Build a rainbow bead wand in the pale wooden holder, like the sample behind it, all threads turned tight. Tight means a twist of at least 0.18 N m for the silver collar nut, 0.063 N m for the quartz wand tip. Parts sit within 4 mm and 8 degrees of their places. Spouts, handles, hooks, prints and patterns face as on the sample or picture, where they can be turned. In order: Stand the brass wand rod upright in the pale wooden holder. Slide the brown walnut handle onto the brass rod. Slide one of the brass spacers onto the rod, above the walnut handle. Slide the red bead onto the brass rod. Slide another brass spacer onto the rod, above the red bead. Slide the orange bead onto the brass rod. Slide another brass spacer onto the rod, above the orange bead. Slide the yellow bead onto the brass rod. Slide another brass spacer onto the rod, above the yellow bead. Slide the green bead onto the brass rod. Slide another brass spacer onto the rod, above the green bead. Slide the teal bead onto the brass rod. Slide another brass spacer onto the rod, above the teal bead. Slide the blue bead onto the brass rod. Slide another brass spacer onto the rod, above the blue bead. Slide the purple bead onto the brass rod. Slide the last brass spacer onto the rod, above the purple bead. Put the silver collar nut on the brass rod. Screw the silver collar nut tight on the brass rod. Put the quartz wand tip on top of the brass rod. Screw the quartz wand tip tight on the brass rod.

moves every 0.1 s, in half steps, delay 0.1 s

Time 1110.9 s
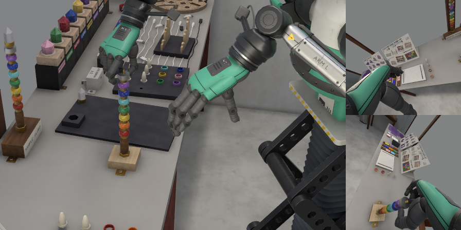C533 R478673558500600501452500412023t517521607i516573608m507544574r490540565l478540559e534612649 L522643471500600500597501523096t515512623i521394624m504394625r487393622l472396602e609627429

R498502501502400499500l501499501 Le500502500
R500500500500392500500
R503506498500386500500
R502496496500384500500
R503500498500384500500e461500382
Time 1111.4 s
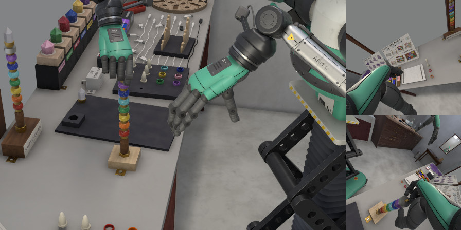C533 R478673558500600500542500409023t517521607i516573608m507543574r490540566l479539560e526626638 L522642471499600499597501523096t515512623i521394624m504394625r487393622l472396602e609627429

R503500498501408502500
R502496499501452502500
hold
hold
hold
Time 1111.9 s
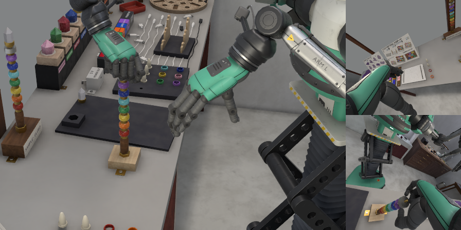C533 R479673557500600499581499442023t517521607i516573608m507544574r490540566l479539560e521627620 L522643471500600500597501523096t515512623i521394624m504394625r487393622l472396602e609627429

hold
R500500500503510500500
R500500503500516500500
R501498504500514500500e504494519
hold
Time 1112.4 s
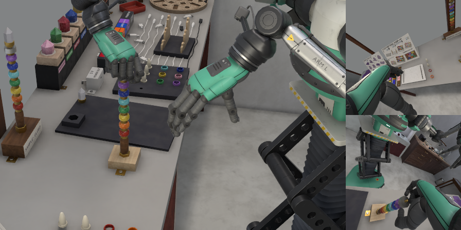C533 R479673558500600500576500435023t517521607i516573608m507544574r490540566l479539560e521626622 L522643471500600500597501523096t515512623i521394624m504394625r487393622l472396602e609627429

hold
hold
R500500500500504500500t500503500i500497500
R500500500500508500500t500506500i500495500
Ri500495500
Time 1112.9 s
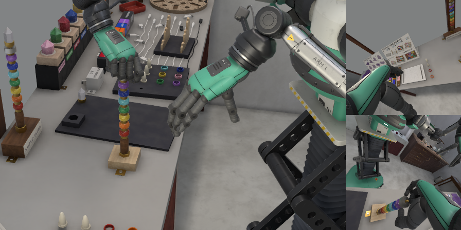C533 R479673558500600500575500434020t517522607i517571608m507544574r490540566l479539560e521626623 L522643471500600500597500523096t515512623i521394624m504394625r487393622l472396602e609627429

Ri501495500
Rt500500499i501495500
R500500500500504500500t500497499i500499499
R500500500500516500500t500502498i500496498m500500499r500500499l500500499
R501500502500534500500t501509497i501492496m500500497r500500497l500500497
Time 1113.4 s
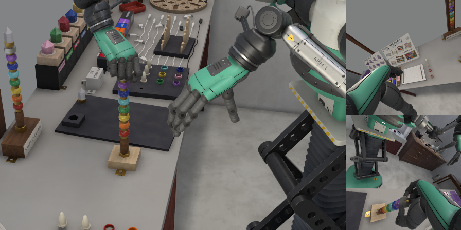C533 R479673558500600500572500431016t517524606i517566608m507544574r490540566l479539560e521626624 L522643471500600500597501523096t515512623i521394624m504394625r487393622l472396602e609627429

R500500503500566500500t501512496i502489495l501500497e521496569
R498498501498594501500t501510497m500500497r500500497
R498498501498610501500t501512496i502488495m500500497r500500497l501501497e542482595
R500496503498612501500m500500497
R501496502497604500500m500500497r500500497l500500498
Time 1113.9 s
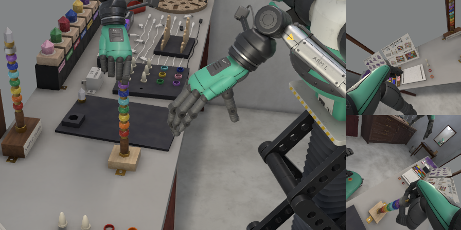C533 R478673558500600501499501400012t516527606i518565607m507544569r490540561l479540555e529623645 L522642471499600500597501523096t515512623i521394624m504394625r487393622l472396602e609627429

R502498499496598501500m500500497r500500497l500500498e532464544
R499498498498594501500
R500498500498590501500t502510496m500500497r500501498l500501498
R502498499500590500500
R502498499500598500500e487490479
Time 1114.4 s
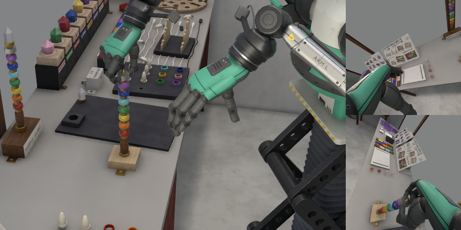C533 R478673558500600500426500433012t517527606i517565607m507544564r491541558l479540552e534615650 L522643471500600500597501523096t515512623i521394624m504394625r487393622l472396602e609627429

R499498498500606500500i502487494m500501499r499501499l500501499
R499498498500610500500
R499498498500612500500e463476418
R502498499500614500500m500501499r500501499
R502498499502614499500e466482396
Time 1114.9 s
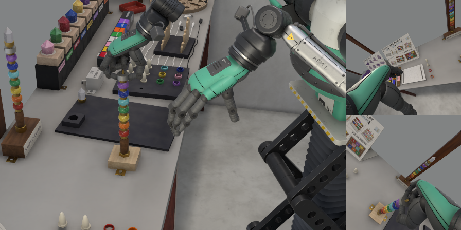C533 R478673558500600499403500523013t517527606i517565607m507545563r490542557l478541551e527611635 L522642471500600499597501523096t515512623i521394624m504394625r487393622l472396602e609627429

R502500499502614499500e472488394
R502500499502612499500e479494397
R503500498503612498500e489486394
R504500499502606496500e498478400
R503498498500570497500
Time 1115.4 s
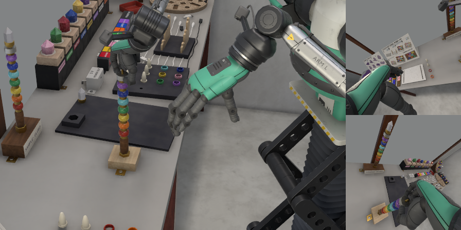C533 R478673558500600500464500593013t517527606i517565607m507545562r490542556l478541551e523608609 L522643471500600499597501523096t515512623i521394624m504394625r487393622l472396602e609627429

hold
R503498500500506500500
hold
hold
hold
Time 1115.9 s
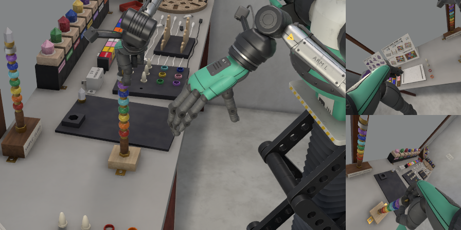C533 R479673558499600500477500597013t517527606i517565607m507545562r490542556l478541551e523608607 L522642471500600500597501523096t515512623i521394624m504394625r487393622l472396602e609627429

hold
hold
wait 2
R500498500500496500500t500505498i501493498
R502498499500490500500t499500500i500499500
R500498500500480500500t500499500i500501500
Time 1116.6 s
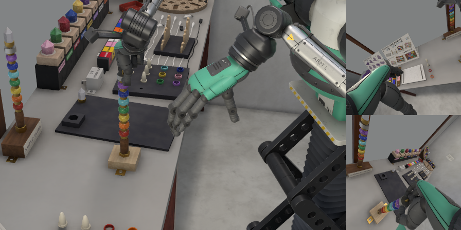C533 R479673558500600500475500597013t517527607i517566608m507545562r490542556l478541551e523607607 L522643471500600500597501523096t515512623i521394624m504394625r487393622l472396602e609627429

R500498500500464500500t500498499i500501499
R500498503500432500500t500497500i500501499e510476547
R500500503500404500500t499497500i500502499
R501498502500390500500t498495500i499506500m500499504r500500503l500500502
R501498502501386502500t499497500m500499506r500499504l500499503e524490597
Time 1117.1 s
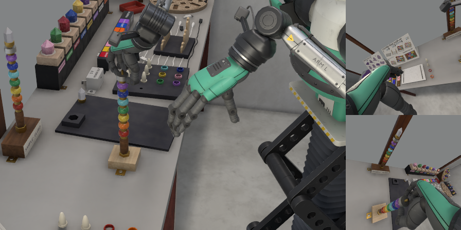C533 R479673558500600500427500569019t517523607i517569607m507545562r490542556l478541551e525604616 L522643471500600500597500523096t515512623i521394624m504394625r487393622l472396602e609627429

R498498501501386502500i500503500m500500506r500497505l501498506
R500500500500386500500m500500506r500499505e532512598
R500502500500386500500m500499505r500500504l500500503
R498500501500388500500m500499505r500501503l500500502e531528576
R497498502500398500500m500500502r500500502l500500502
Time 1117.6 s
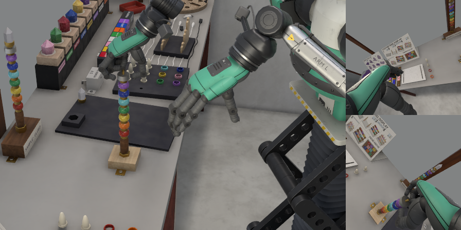C533 R479673558500600501403500474023t516521607i517573607m507544572r490540564l479540557e531605641 L522643471500600500597501523096t515512623i521394624m504394625r487393622l472396602e609627429

R496498501498408501500m500500502r500500502
R497498500497414500500
R497500500499416498500
R499500498500416500500e486550498
R500502500500410500500e477564485 Le503498500
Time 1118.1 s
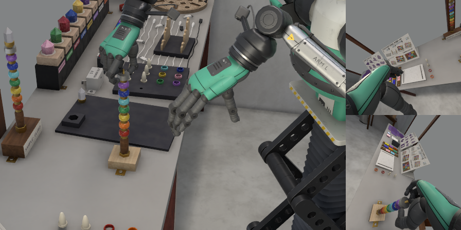C533 R478673558500600500452501412023t516521607i517573607m507544575r490540566l479540559e534613650 L522642471499600500597501523096t515512623i521394624m504394625r487393622l472396602e609627429

R501502502500400500500
R498500501500392500500
R502504499500386500500
R502500496500384500500
R503500498501384502500e459502384
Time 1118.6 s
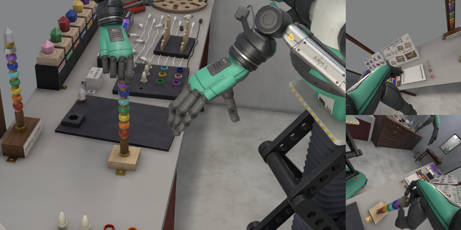C533 R478673558500600500541500409023t516521607i517573607m507544575r490541566l479540559e526626638 L522643471500600499597501523096t515512623i521394624m504394625r487393622l472396602e609627429

R503500498501410502500
R502498499503452500500
R501498502503486500500
hold
hold
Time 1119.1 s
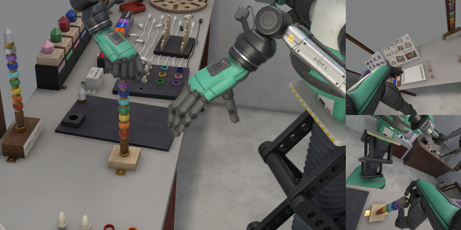C533 R479673557500600499581499441023t516521607i517573607m507544575r490541566l479540559e521626620 L522643471500600500597501523096t515512623i521394624m504394625r487393622l472396602e609627429

hold
hold
R498502501
R498502501
hold
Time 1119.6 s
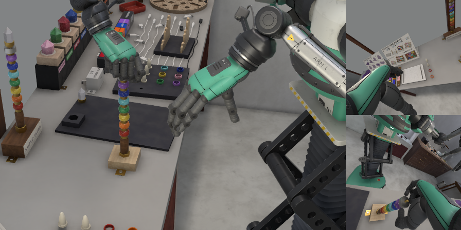C533 R479673558500600500581500441023t516521607i517573607m507544575r490541566l479540559e521626620 L522643471500600500597501523096t515512623i521394624m504394625r487393622l472396602e609627429

hold
hold
R500498500500508500500t501505499i500495500
R500498500500514500500
R500500503500512500500i500495500
R501500502500506500500t500502500i500495500
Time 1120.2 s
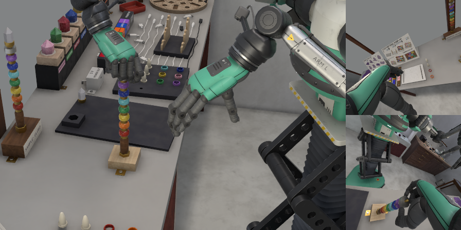C533 R478673558500600500577500436017t517525606i517569607m507544575r490541566l479540559e521626622 L522643471500600500597501523096t515512623i521394624m504394625r487393622l472396602e609627429

Ri500495500
Rt500499500i500499499
Rt500504498i501495497m500500497r500500498l500500499
Rt501510497i502491496r500500497l500500497
Rt501511497i502490496m500500497l501500497
R500498500500502500500t501511497i502488496m500500497r500500497
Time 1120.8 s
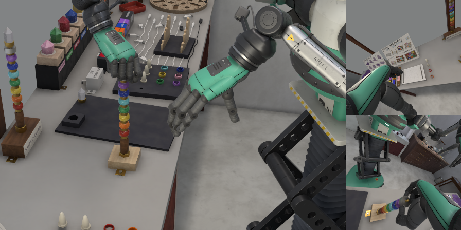C533 R478673558500600500576500435013t517526606i518565607m507544572r490541564l478540558e521626622 L522643471500600500597501523096t515512623i521394624m504394625r487393622l472396602e609627429

R500498500500516500500t501512496m500500497r500500497l501501498
R500498500500536500500i502488495m500500497l500500498
R498500501500568500500m500500497r500500497l500500498e519494570
R498500504498594501500m500500497l500500498
R498500504498610501500
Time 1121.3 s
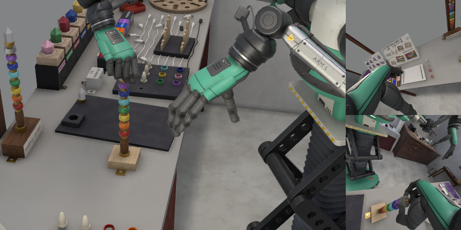C533 R478673557500600501557501418012t517527606i518565608m507544568r490540560l479540554e523626630 L522643471500600500597500523096t515512623i521394624m504394625r487393622l472396602e609627429

R500498503498612501500m500500497r500501498l500501498e543478585
R500498500497606500500 Le498498501
R502500499497598500500
R502498499498594501500m500501498r499501499l500501499
R502500499498592501500
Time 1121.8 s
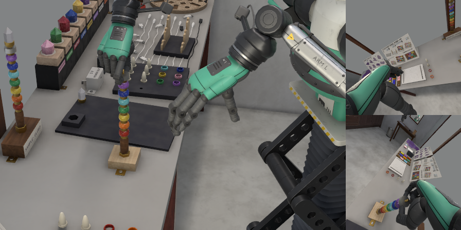C533 R478673558500600501468501405012t517527607i518565608m507544564r490541557l478541552e532619649 L522642471499600500597501523096t515512623i521394624m504394625r487393622l472396602e609627429

R502498499498592501500
R500500500499596498500t502512495r500501499
R500500500500602500500
R500498500500608500500
R500498497500612500500
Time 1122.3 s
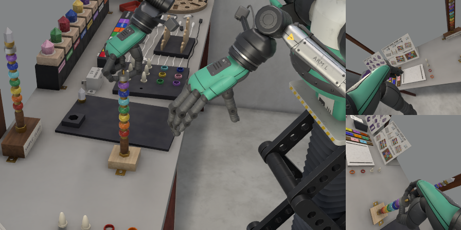C533 R478674558500600500405500470012t517528606i518565608m507545562r490542556l478542551e531612644 L522643471500600499597501523096t515512623i521394624m504394625r487393622l472396602e609627429

R499500498502614499500e460484405
R500500500502616499500
R502500499502616499500e469498396
R503500498502616499500e476500396
R504500499502614496500e486488393
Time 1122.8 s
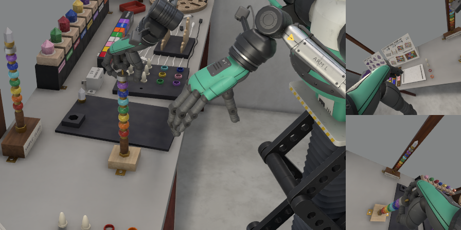C533 R478674558499600499423500564012t517528606i518565608m507545562r490543556l478542551e523610620 L522642471500600500597501523096t515512623i521394624m504394625r487393622l472396602e609627429

R504500499502610496500e500470396
R503500498502574499500
R502498496502532499500e505490469
hold
hold
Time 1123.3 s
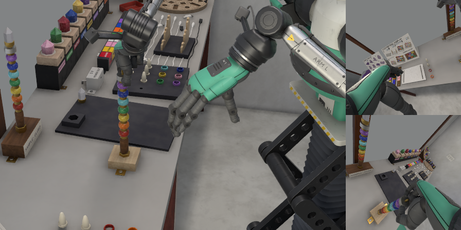C533 R479674558499600500476500597012t517528606i518565608m507545562r490543556l478542551e523607606 L522643471500600500597501523096t515512623i521394624m504394625r487393622l472396602e609627429

hold
hold
hold
hold
hold
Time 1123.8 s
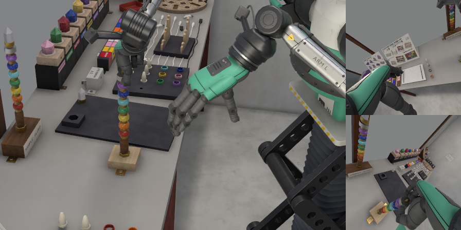C533 R479673558500600500476500597012t517528606i518565608m507545562r490543556l478542551e523606606 L522643471500600500597501523096t515512623i521394624m504394625r487393622l472396602e609627429

R501498502500498500500t501507497i501493497
R501498502500492500500t500501500i500499500
R500498500500480500500t500499500i500501500
R500500500500462500500t500498500
R500500500500432500500t499497500i500501499e509478550
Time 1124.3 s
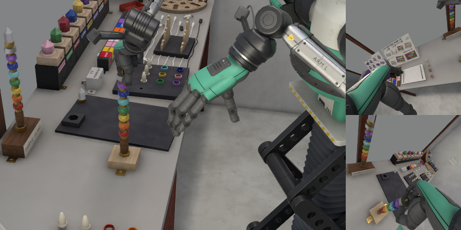C533 R479673558500600500467500594015t518527607i518567608m507545562r490543556l478542551e524606607 L522643471500600500597501523096t515512623i521394624m504394625r487393622l472396602e609627429

R498500501500404500500t499497500i500502499
R500498500500388500500t498494501i499506500m500499504r500498502l500499501e520478592
R501498502500384500500t499496500i499505500m500498507r500498506l500500503
R501498502500384500500t500498499i499503500m500499509r500500505l500499504e530498602
R498500501500386500500r500500503l501498506
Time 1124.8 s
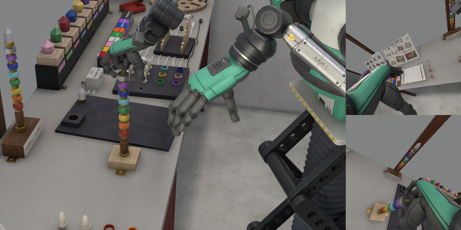C533 R479673558501600501403501523023t516520607i517573608m507543569r490541561l478541554e528602631 L522643471500600500597501523096t515512623i521394624m504394625r487393622l472396602e609627429

R498500501498386501500r500500502
R498498501498388501500m500501503r500500502e531530579
R498500501498396501500r500500502l500500502
R497498500498408501500r500500502
R497500500500414500500r500500502
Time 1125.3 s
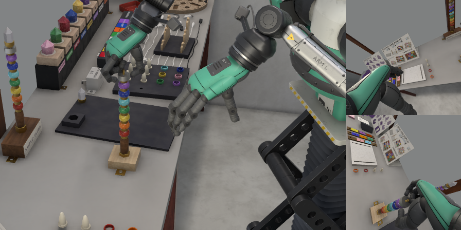C533 R479674558500600501424500435023t517520606i517573608m507544574r490541564l478539559e534609648 L522642471500600500597501523096t515512623i521394624m504394625r487393622l472396602e609627429

R497498500500418500500
R497500500499418498500r500499501
R498500501500412500500r500499501
R500502500500404500500
R500502500500396500500
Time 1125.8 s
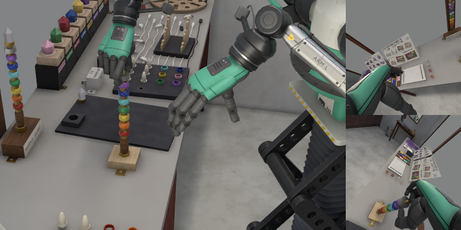C533 R478673558500600501492501400023t517520606i517573608m507544574r490540566l478539559e530619646 L522642471499600500597501523096t515512623i521394624m504394625r487393622l472396602e609627429

R500500497500388500500e455528419
R500500497500384500500
R503500498500384500500e459508384
R504500499503384500500
R503498500504384502500
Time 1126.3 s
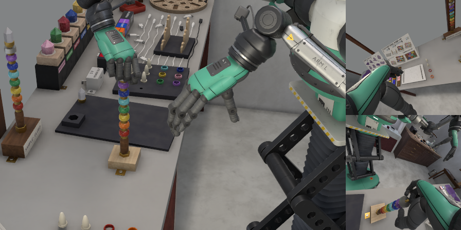C533 R479674558500600499573499432023t517520606i517573608m507544574r490540566l478539559e522624627 L522642471500600499597501523096t515512623i521394624m504394625r487393622l472396602e609627429

R503500500503400500500
R502498499503442500500
hold
hold
hold
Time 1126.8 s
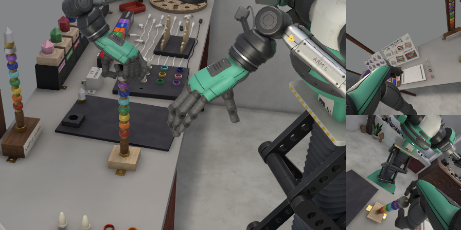C533 R479673557501600499598499482023t517520606i517573608m507544574r490540566l478539559e520625606 L522643471500600500597501523096t515512623i521394624m504394625r487393622l472396602e609627429

hold
R500500500500504500500t500502500i500498500
R500500503500506500500t500505500i500495500
hold
Ri501495500
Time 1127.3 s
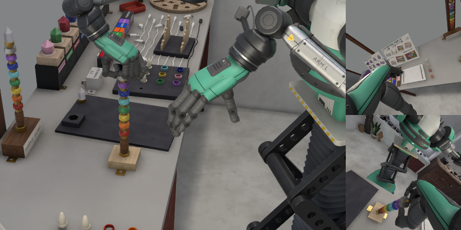C533 R479673558500600500598500479017t517524606i517569608m507544574r490540566l478539559e520625607 L522643471500600500597501523096t515512623i521394624m504394625r487393622l472396602e609627429

R500500500500502500500t501502500i501495500
Rt500497500i501495500
Rt500501499i500497498
Rt501512496i502490495m500500497r500501498l501500498
Rt502521492i503484491r500500497
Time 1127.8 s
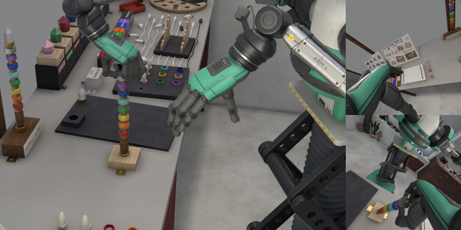C533 R479673558500600500598500478015t517524606i518565607m507544574r490540566l478539559e520625607 L522643471500600500597501523096t515512623i521394624m504394625r487393622l472396602e609627429

Rt503522491i504482489m500500497r500500497l501500497
Rt503522491i504479489m500500497r500500497
Rm500500497r500500497l500500498
Rm500500497r500500497l500500498
Rt502522489m500500497r500500497l500500498
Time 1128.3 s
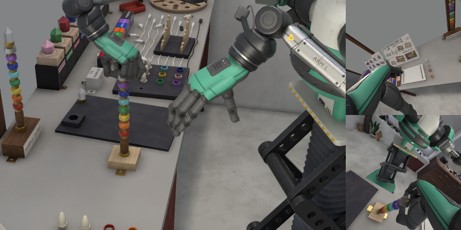C533 R479673558500600500598500478012t517527606i518564607m507544569r490540561l479540556e520625607 L522643471500600500597501523096t515512623i521394624m504394625r487393622l472396602e609627429

R501500502
Rt503522489m500500497r500501497l500501498
hold
Ri505479488m500500497l500501498
hold
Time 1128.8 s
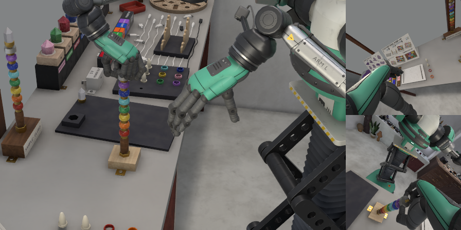C533 R479673558500600500598500478011t517528606i518565607m507544564r490541557l479541552e520625607 L522643471500600500597501523096t515512623i521394624m504394625r487393622l472396602e609627429

Rm500501499r499501499l500501499
R500500500500508500500e500492507
R500500500500524500500
R498500501500552500500r500502499
R498500501498584501500
R498500504498608501500e518496623
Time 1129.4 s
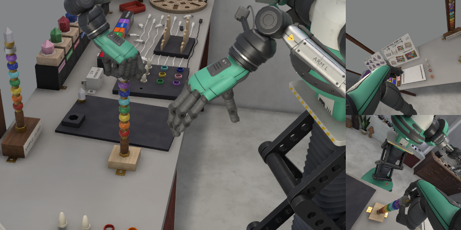C533 R479673558500600500592500461012t517528606i517565607m507545563r490542556l478542551e520624612 L522643471500600500597501523096t515512623i521394624m504394625r487393622l472396602e609627429

R500498503498616501500
R498498501497618500500e539486615
R498498501497618500500
R500498500497612500500e545472581
R502498499497602502500e540456555
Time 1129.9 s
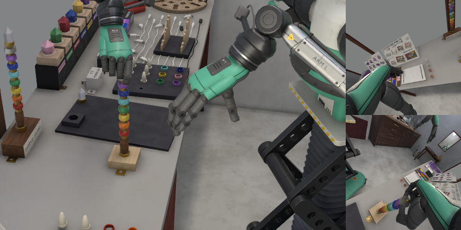C533 R478674558500600501518501402012t517528606i517565607m507545563r490543556l478542551e528621641 L522642471500600500597501523096t515512623i521394624m504394625r487393622l472396602e609627429

R500498500498592501500
R500498500498584501500e523446515
R500498500498580501500
R500498500498578501500
R500498500499578498500
